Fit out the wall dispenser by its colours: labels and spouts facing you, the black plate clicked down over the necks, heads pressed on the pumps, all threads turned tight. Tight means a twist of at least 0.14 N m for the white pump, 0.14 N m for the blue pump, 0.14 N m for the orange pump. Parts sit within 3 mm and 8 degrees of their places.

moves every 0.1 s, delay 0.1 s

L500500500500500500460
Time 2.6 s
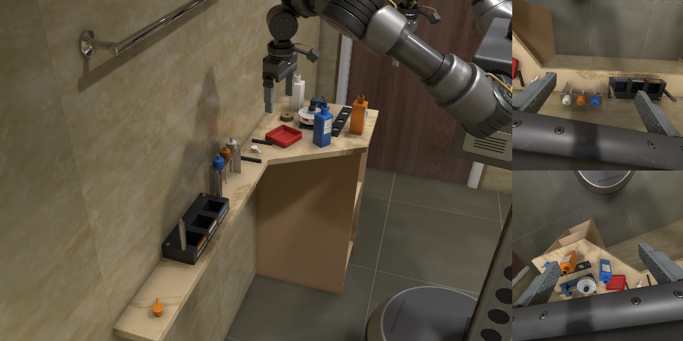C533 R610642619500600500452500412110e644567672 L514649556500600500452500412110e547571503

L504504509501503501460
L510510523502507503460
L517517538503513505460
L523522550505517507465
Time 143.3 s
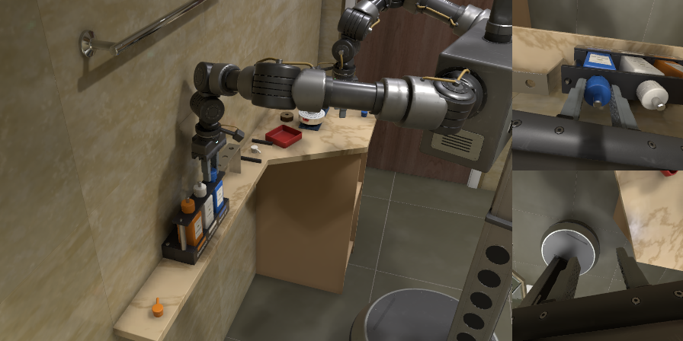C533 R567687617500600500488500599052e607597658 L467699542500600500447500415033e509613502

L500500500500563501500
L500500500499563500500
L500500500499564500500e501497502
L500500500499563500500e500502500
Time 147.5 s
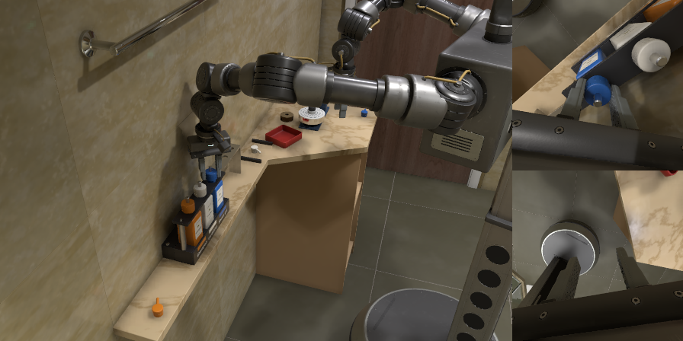C533 R567687618500600500488500599052e607597658 L467700542500600500403500476033e510609503

L500500499500563500500e500501498
L500500499500564500500e500500500
L500500500499560501500e500501500
L500499500499539501500
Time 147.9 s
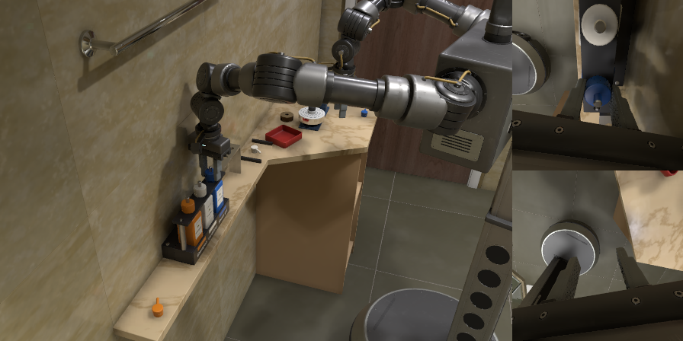C533 R567687617500600500488500599052e607597658 L467700542500600501420500560033e510609503

hold
L500499499500503500500
hold
L500500500
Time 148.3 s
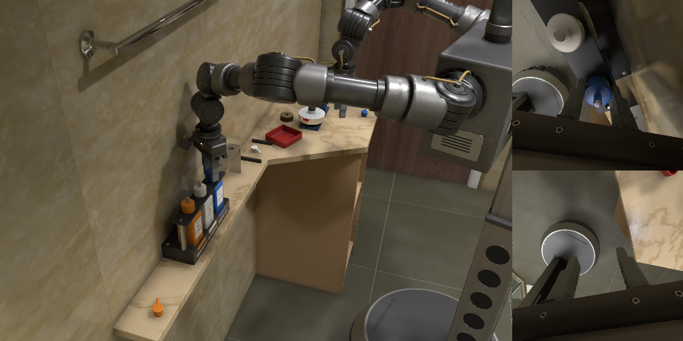C533 R567687618500600500488500599052e607597658 L467700542500600500445500584033e510609503

L500500500
L500500500499499500510
L500500500500497500508
L500499500500484500500
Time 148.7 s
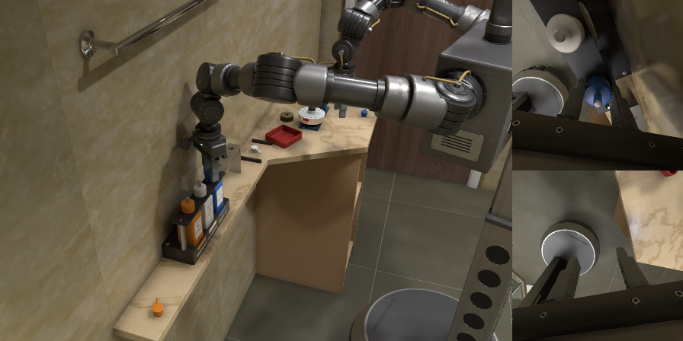C533 R567687618500600500488500599052e607597658 L467700542500600500445500583033e510609503

L500499500500462501500
L500500499500444500500
L500500499500438500500
L501500500500437500500e499506500
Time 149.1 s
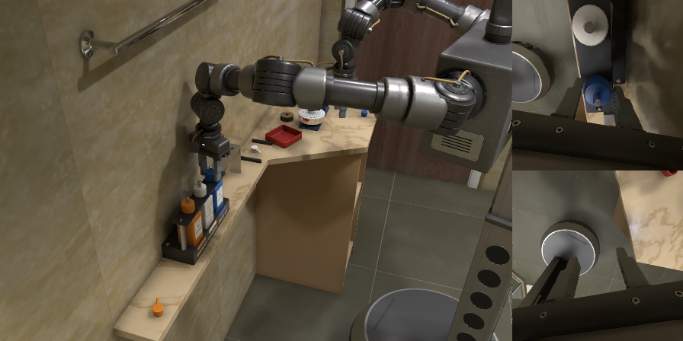C533 R567687617500600500488500599052e607597658 L467700542500600501414500551041e510612502

L501500501500437500500e500500500
L501500501500437500500e500500501
L500499500500437500500e500500502
L500499500500436500500e500500501
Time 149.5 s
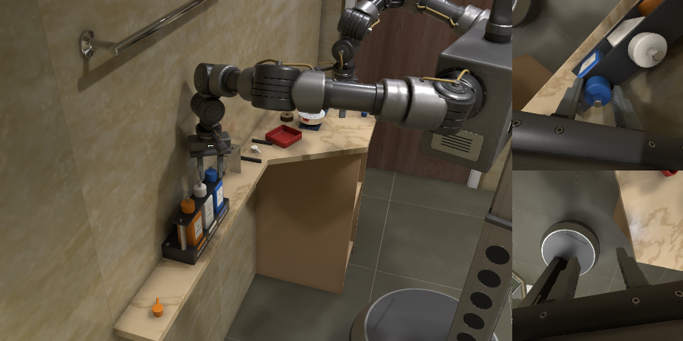C533 R567687618500600500488500599052e607597658 L467700542500600500406500465041e509613502

L500500500501436500500e500499500
L500500500501436500500
L500500500501436500500
L501500500500450500500e499507498
